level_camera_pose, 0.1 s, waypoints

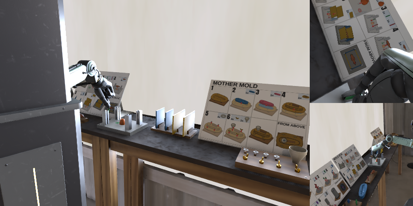R -249 285 1142, 33 94 11, 1 -13 99, 0, tips 20 44 148, 23 64 150, 8 53 76, -13 50 68. Base. Camera 402, 0 23 97, 100 -1 0
R438571535533594511501487599000t500500500i500500500m500500500r500500500 B500500500

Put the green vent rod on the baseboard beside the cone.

R444573533534593511502487599000t502508497i501492497 B501500501
